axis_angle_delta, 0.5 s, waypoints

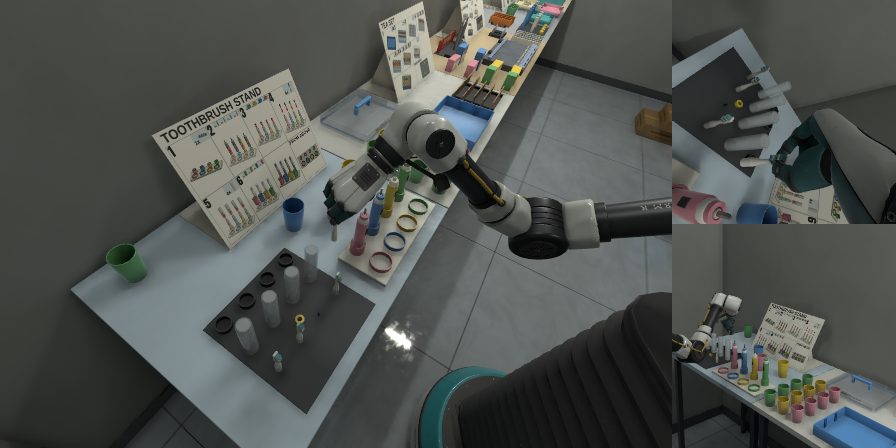R 645 -287 180, 37 -18 -91, 52 85 4, 0, tips 15 37 124, 16 57 125, 7 45 63, -10 42 56, -22 42 51. Base. Camera 659 130 643, -2 -65 -76, -100 -6 8

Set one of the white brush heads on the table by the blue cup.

position: 3.7 -6.6 -6.1; rotation: 0.79 -0.60 -0.09 1.0; thumb: 0.5 3.0 -1.5; index: 0.6 -2.9 -1.5; middle: 0.0 0.0 0.0; ring: 0.0 0.0 0.1; little: 0.0 0.0 0.0
base: 0.0 0.0 0.0
